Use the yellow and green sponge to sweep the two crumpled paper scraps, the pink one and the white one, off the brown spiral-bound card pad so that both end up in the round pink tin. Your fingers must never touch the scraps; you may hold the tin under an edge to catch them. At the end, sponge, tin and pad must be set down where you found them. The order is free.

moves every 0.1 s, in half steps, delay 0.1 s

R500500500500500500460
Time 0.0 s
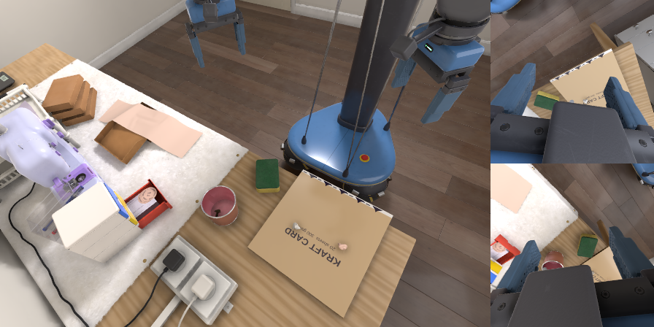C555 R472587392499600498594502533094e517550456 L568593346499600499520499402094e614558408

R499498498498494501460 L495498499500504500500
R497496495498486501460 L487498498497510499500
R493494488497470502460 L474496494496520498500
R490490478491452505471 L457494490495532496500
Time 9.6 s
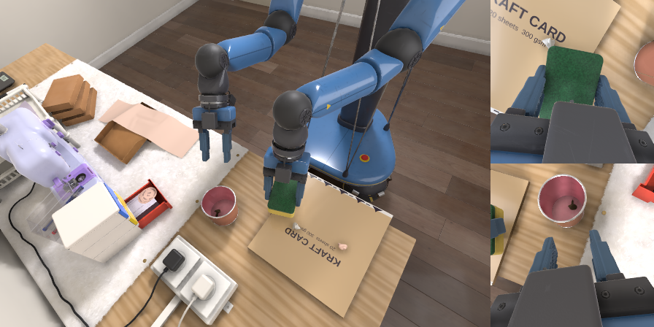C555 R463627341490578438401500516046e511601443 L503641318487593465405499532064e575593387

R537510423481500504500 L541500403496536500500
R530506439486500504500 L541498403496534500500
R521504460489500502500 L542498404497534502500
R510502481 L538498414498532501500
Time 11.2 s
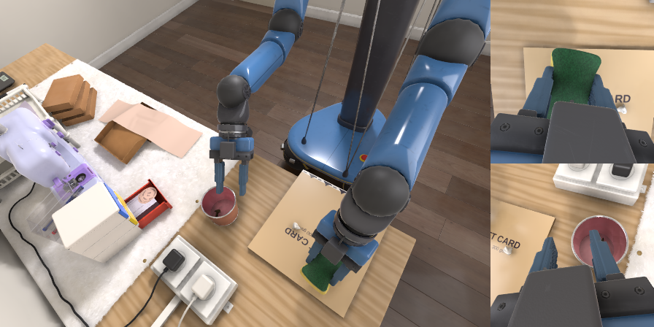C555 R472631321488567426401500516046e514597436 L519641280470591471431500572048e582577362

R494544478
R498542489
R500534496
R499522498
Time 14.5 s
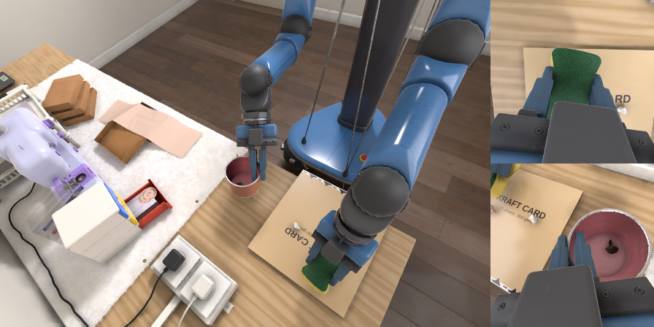C555 R491633333497567426400500504011e522607447 L519641280470591471431500572048e582577362

R587504570500482500500
R587504570500482500500
R588504572499482498500
R588504572499482498500
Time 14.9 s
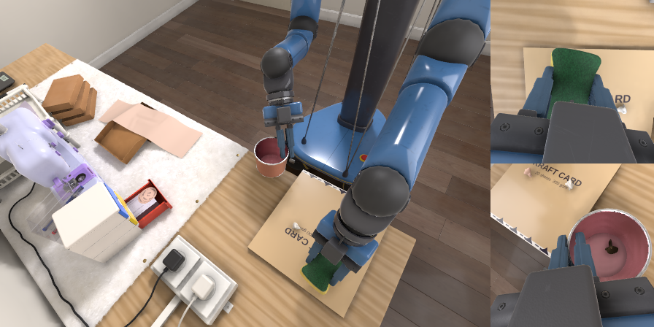C555 R510633349506567426400499491011e531616463 L519641280470591471431500572048e582577362

R588504569500482500500
R588506565500482500500
R586516541500482500500 L500504500
R583530512500482500500 L500510500
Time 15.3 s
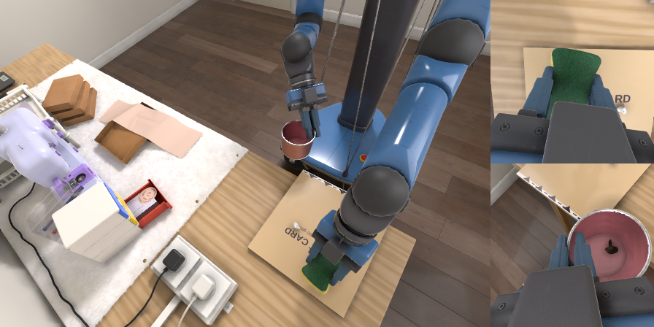C555 R529634363516567427402499479011e538620478 L519641280470591471431500572048e582577362

R581544481500482500500 L502524499
R580554459502482499500 L502536499
R580556447500480500500 L504538502
R579556445500480500500 L507530505
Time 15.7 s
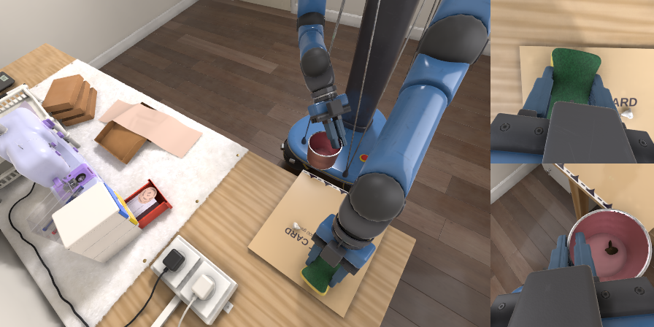C555 R547645357525567430406500465011e539620478 L519647280470591471431500572048e582574360

R578556448500482500500 L515516514
R579554450500482500500 L525502523
R579554450500480500500 L537500536
R577554449500480500500 L546498543498500501500
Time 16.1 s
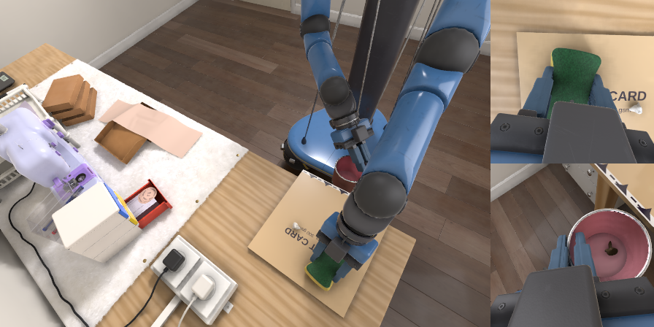C555 R564657346535567435412500452011e541617466 L523649283470591471431500572048e585582364

R571552450500482500500 L551498549497500502500
R562546451500486500500 L552498551
R535532457500490500500 L544498544499500503500
R509518463500494500500 L533498534
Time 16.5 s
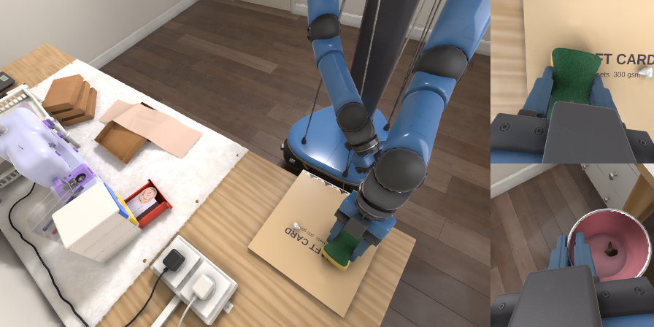C555 R579669334544567440419500441011e545609446 L535649294468590469431500572048e597602380

R492506470 L518500520498500501500
R487500477 L507500508
R489498488
R494498494498500501500
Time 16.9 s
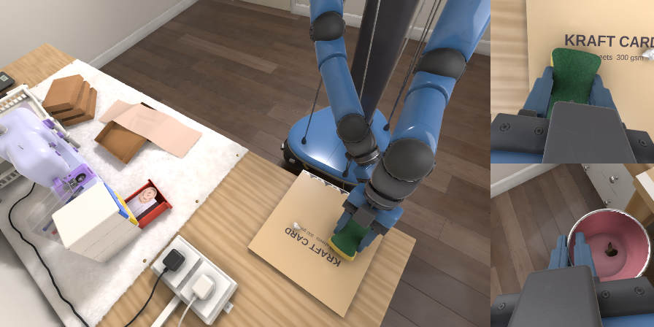C555 R577670329544567440420500440011e545605440 L538649297468589469431500572048e600605383

hold
hold
hold
L505500504
L510500510502500499500
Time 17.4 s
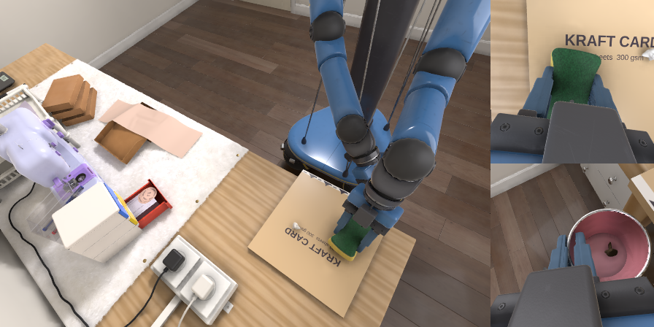C555 R577670328544567440420500440011e545604439 L538649297468589469431500572048e600605383

L517500518
L526500524502500499500
L528502528502500496500
L527500526502500496500
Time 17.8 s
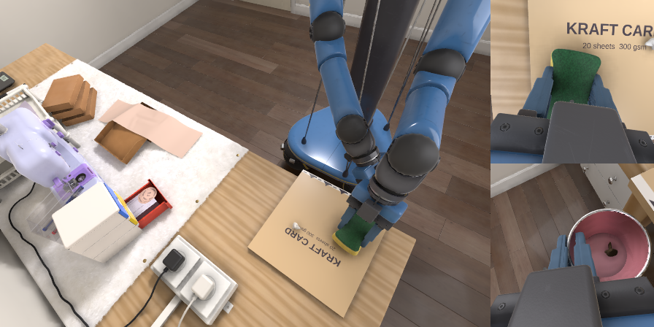C555 R577670328544567440420500440011e545605439 L542649301468590470431500572048e602608386

L524500525
R500500500 L522502522
L520500519
L517498518
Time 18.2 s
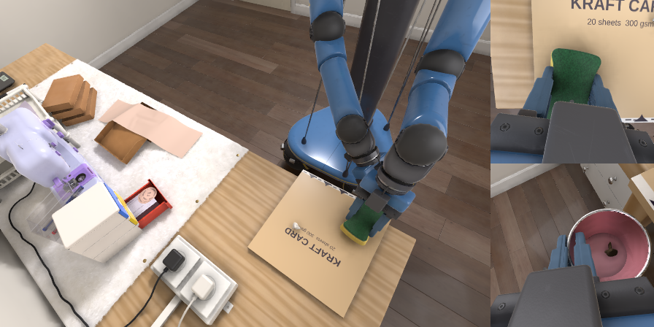C555 R577670328544567440420500440011e545604439 L547650306470591471431500572048e606611390

L512490514
L506480506
L488466495
L468458484
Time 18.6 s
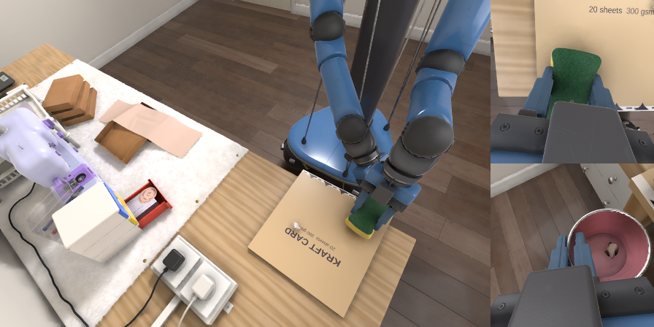C555 R577670328544567440420500440011e545604439 L550647309470591471431500572048e607612393

L440468477498500504500
R498500501 L416480474496502505500
R489498509 L402488473496500505500
R479498516 L394492473494500506500
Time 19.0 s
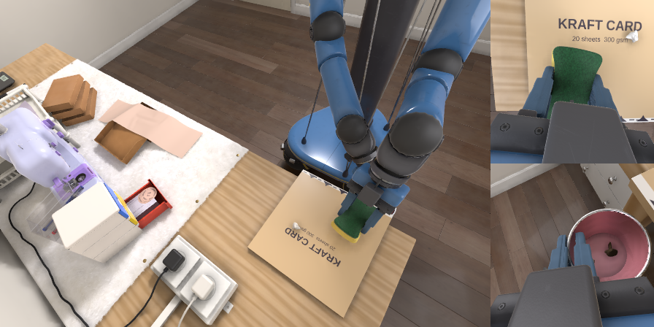C555 R577670328544567440420499440011e545604439 L538641304468590469431500572048e600607386

R467500526 L393496474494500506500
R459498533 L394494473494500506500
R454500536 L393494471492500507500
R454500536 L396498472492500507500
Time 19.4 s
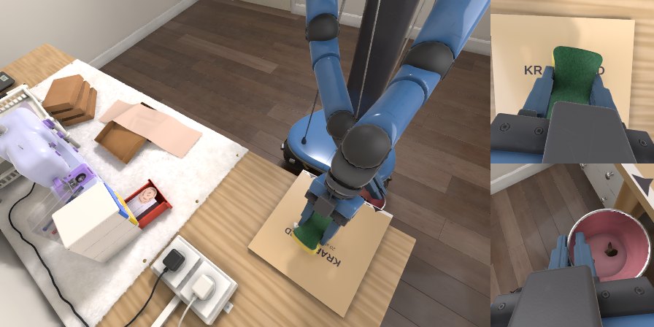C555 R570670334544567440420500440011e542609446 L514640298465587466431500572048e587597379

R454500536 L416510479496500505500
R455498535 L440524484498500504500
R461498529 L470534492
R470500524 L493536500
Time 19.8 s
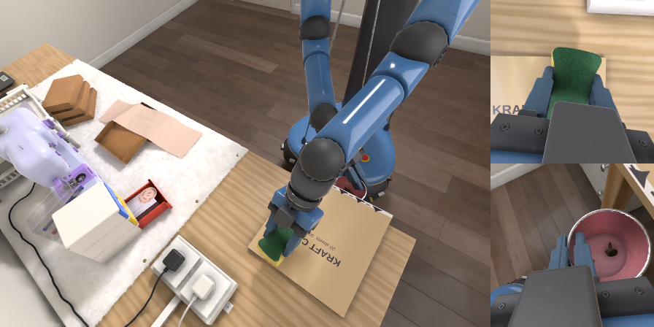C555 R560670342544567440420500440011e539613455 L496642293462585463431500572048e574580371

R481500515 L508528507498500501500
R492500507 L518510515
L530504529502500499500
L541502539
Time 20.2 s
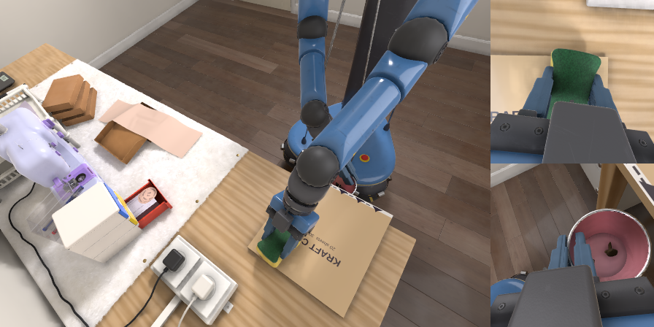C555 R555670345544567440420500440011e538615459 L496648295461584463431500572048e574582373

R500498500 L548504547504500495500
L552504551506500494500
L553504552506500494500
L554504550508500493500
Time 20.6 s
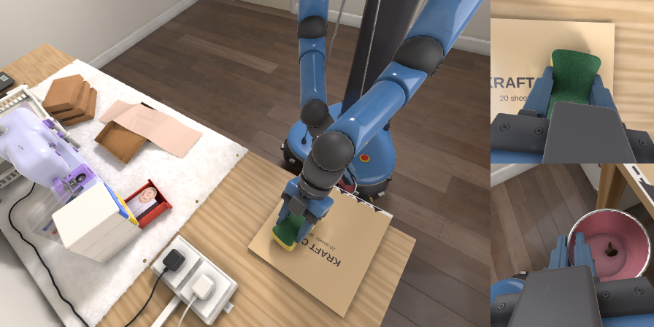C555 R555670345544567440420500440011e538615458 L506648305464586465431500572048e584597382

L545504541506500494500
L531504530504500495500
L516502516
hold
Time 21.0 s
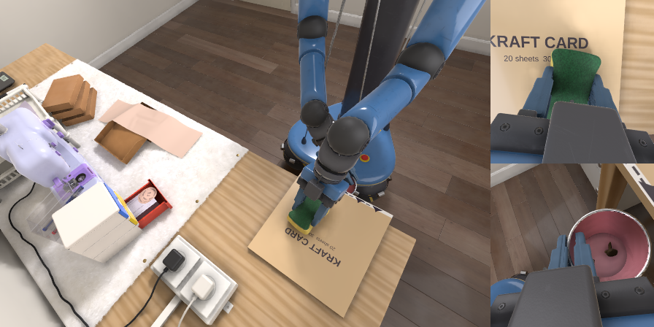C555 R555670345544567440420500440011e538615458 L516649314467589469431500572048e591605389

hold
hold
hold
L503498505
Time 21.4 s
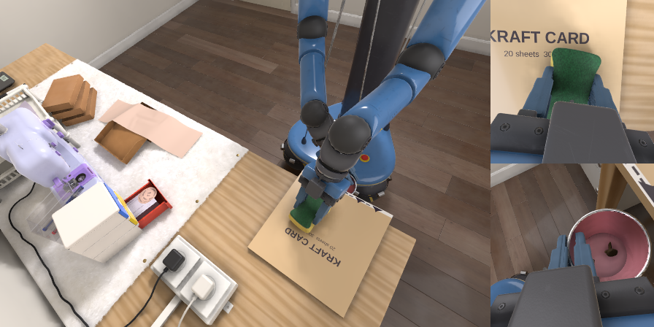C555 R555670345544567440420500440011e538615458 L517649314467589469431500572048e591605389

R502498499 L509500511502500499500
L517502518
R503500498 L525500523501500497500
L529500527502500496500
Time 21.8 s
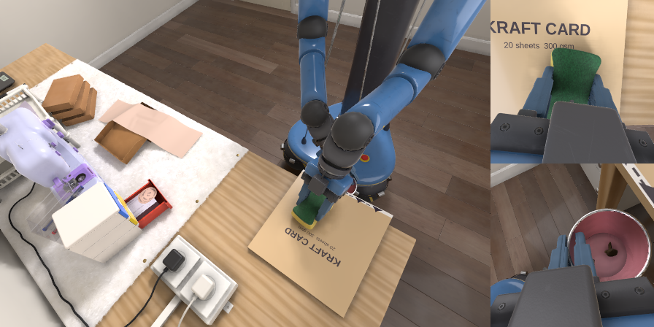C555 R555670345544567440420500440011e538615458 L519649317468590470431500572048e593607391

L528502528
L525502523502500499500
L522500522
L518498520
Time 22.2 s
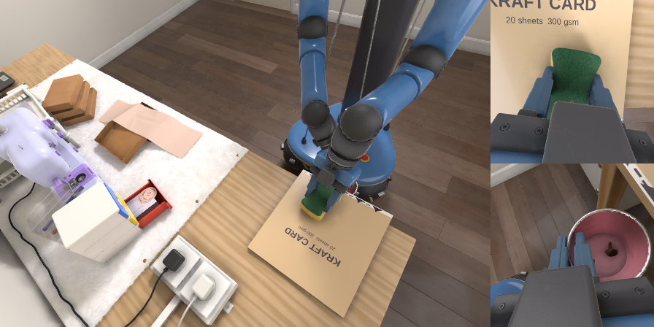C555 R556670345544567440420500440011e538615458 L526649323469591471431500572048e598611396

L517498518
L511490512
L505480504
L493466492
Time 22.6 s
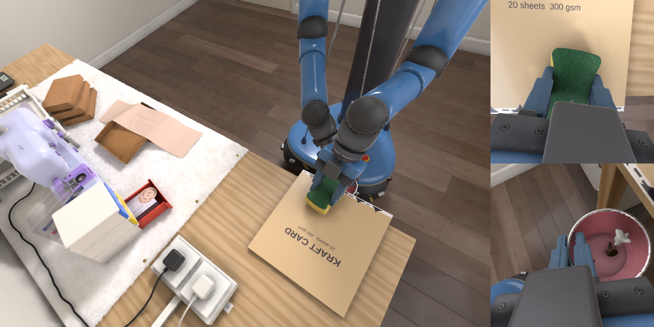C555 R556670345544567440420500440011e538615458 L528648325469591471431500572048e601613399

L482458480
R502498503 L470468469
R506498510 L465484463
R510494522500502500500 L472492468
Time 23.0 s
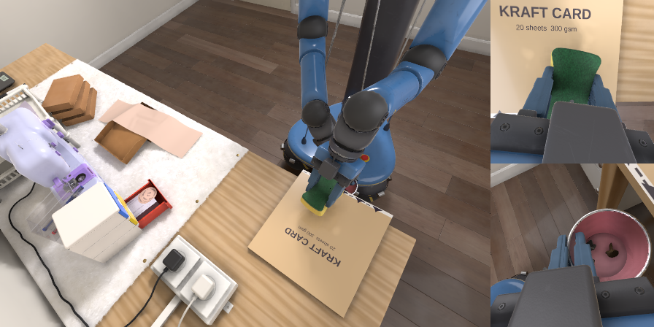C555 R556670345544567440420500440011e538615458 L523641320470591471431500572048e596609394

R509486532500504500500 L481496479
R491466540500510500500 L491498492
R468444541500516500500
R449430539500522500500
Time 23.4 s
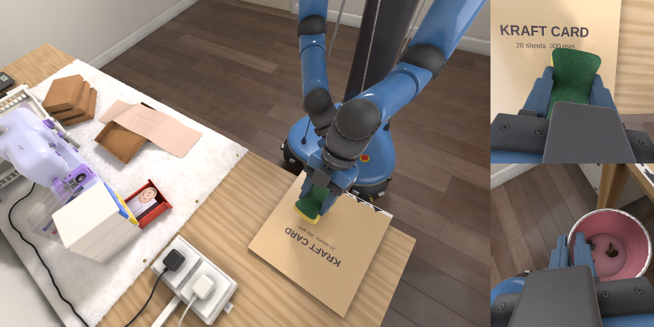C555 R555664353540567438416500445011e539618467 L520641316470591471431500572048e592606389

R437424539500526500500 L500498500
R432420539499526498500
R433420536499526498500
R432424530500526500500
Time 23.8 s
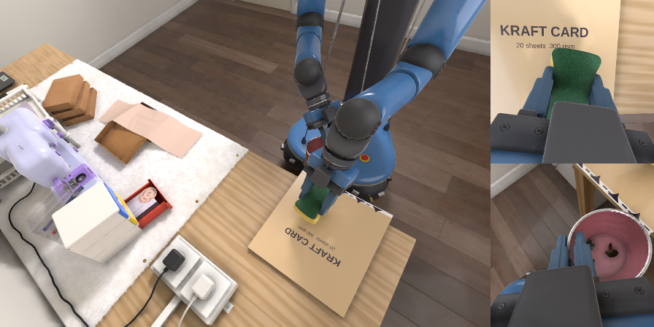C555 R542647361529567431408500462011e539620479 L520641316470591471431500572048e592606389

R430432519501526502500
R426454492500522500500
R420474461498520501500
R417490439500518500500
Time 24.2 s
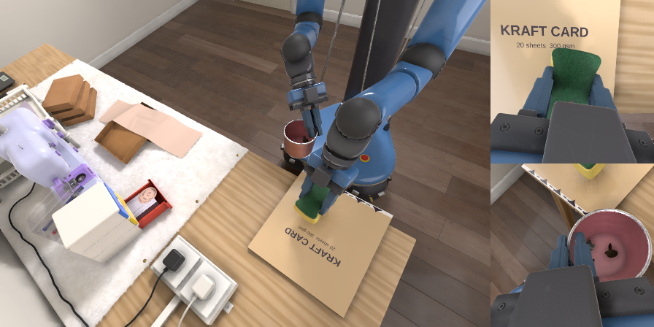C555 R526635363516567427402500479011e538620480 L520640316469591471431500572048e592606389

R415498429500518500500
R413500425500518500500
R413502425501518502500
R413500425499518503500
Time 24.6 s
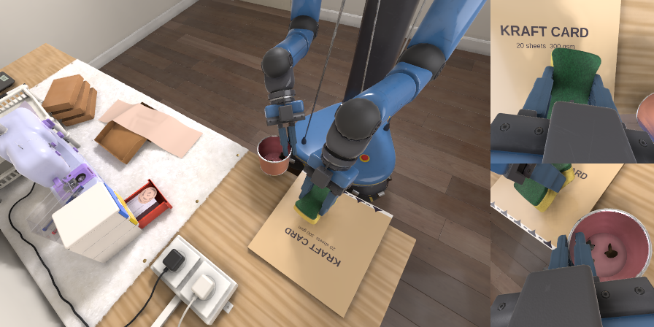C555 R507635347506567426400501492011e532617466 L520641316470591471431500572048e592606389

R416500426498518501500
R416502426500518500500
R414502427501518502500
R417502428499516503500
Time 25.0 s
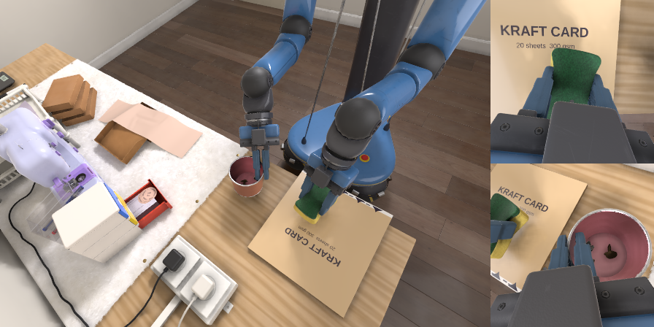C555 R488636331496567426400500505011e523609450 L520641316470591471431500572048e592606389

R424504433498516501500
R442512448500512500500
R461520465500508500500
R479526480
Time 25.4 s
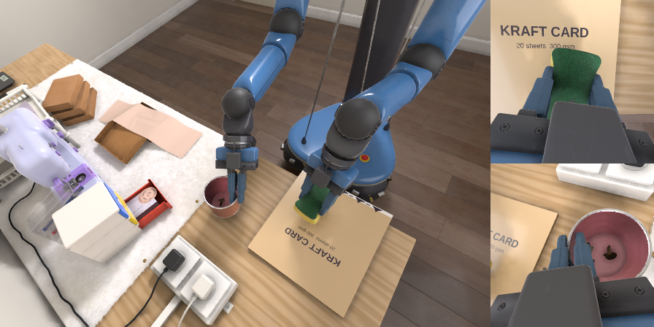C555 R473638318489567426401500515011e515597435 L520641316470591471431500572048e592606389

R490528490
R495522496
R499512498
hold
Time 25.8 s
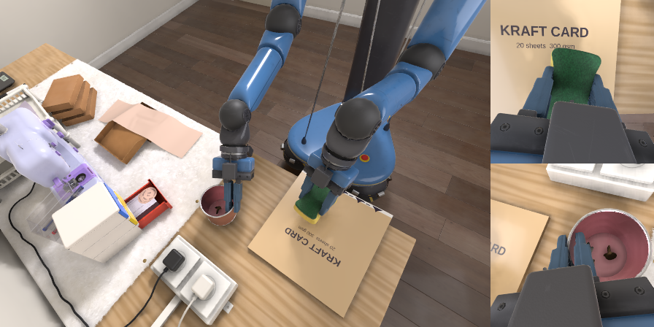C555 R471643316488566426401500516011e512592431 L520641316470591471431500572048e592606389

hold
hold
R500500500501500502527
hold
R500498500500500500500
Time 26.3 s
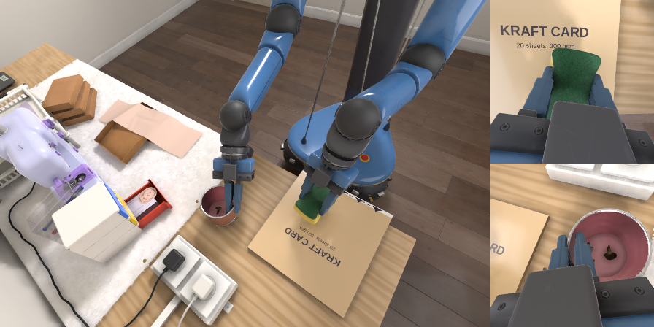C555 R471644316488567427401500516011e512591430 L520641316470591471431500572048e592606389

hold
hold
hold
R501494502
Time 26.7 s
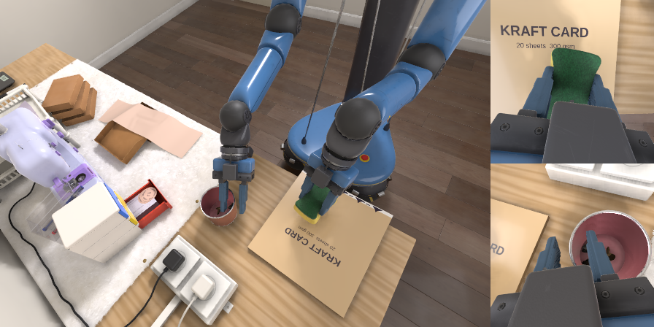C555 R471643316488567427401500516038e512591430 L520641316470591471431500572048e592606389

R501482502
R500468507500500500540 L496500505502496499500
R496452516502502499540 L486500515502488499500
R487452537506504499540 L470500531502474499500
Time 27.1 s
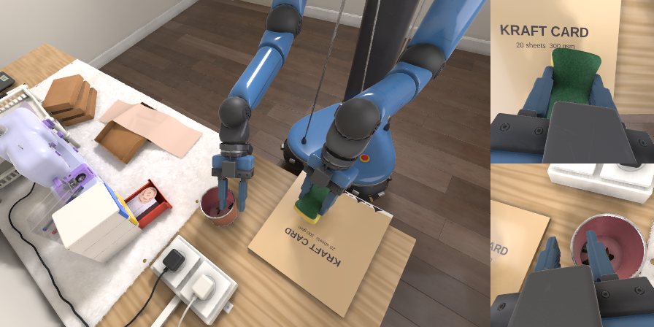C555 R471640316488567426401500516038e512593432 L519641317470591471430500572048e591605389

R477462564512506497540 L450502550503458498500
R469474587516506495540 L436502562503448498500
R465482599518508494537 L433504568503444498500
R463488604519510496500 L433506568503442498500
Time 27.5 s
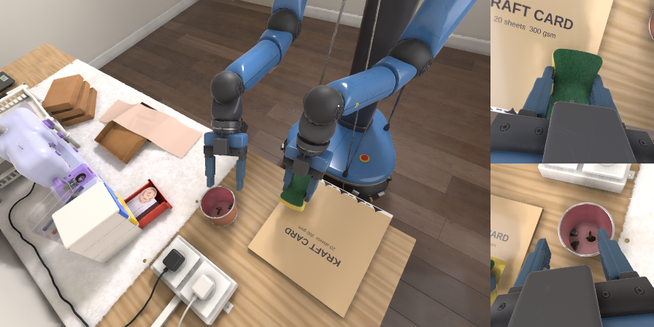C555 R467631329486573433402500520072e513599439 L510641326480592466413499549048e584603393

R461488605520510495500 L437508566505444497500
R461486605520510495500 L447516556503454498500
R461486605520510495500 L464532537502468499500
R467488595518508494500 L481542520503482501500
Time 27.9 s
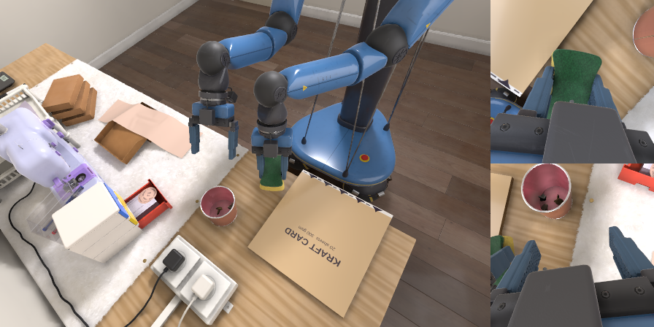C555 R457628355484583446404500528094e511605450 L495645342498593464400501508048e568593398

R473490578516506495500 L493542508
R482494552512504497500 L499532503501498502500
R492496526 L500518500
R498498508 L500508500
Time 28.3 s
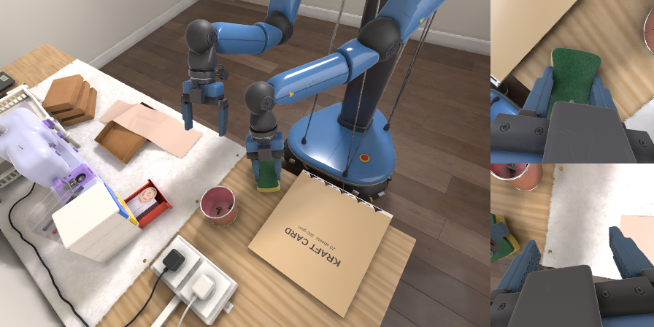C555 R453626370485588455405500532094e509606453 L494652343500593465400501502048e566592398

R498500501
L502502499
hold
hold
R500500500
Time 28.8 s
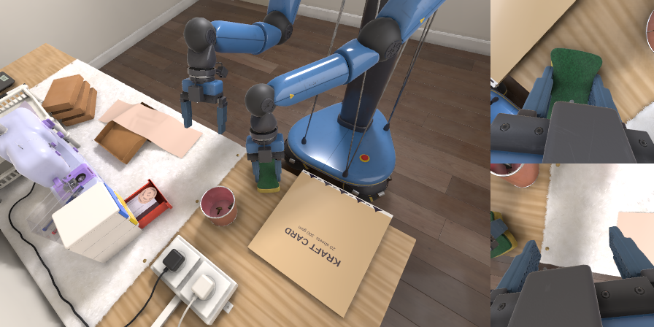C555 R452626371485588455405500532094e509606453 L494653343499594465400500502048e566592398

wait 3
L500500500500500500536
hold
R500500500
hold
hold
R500500500 L500500500
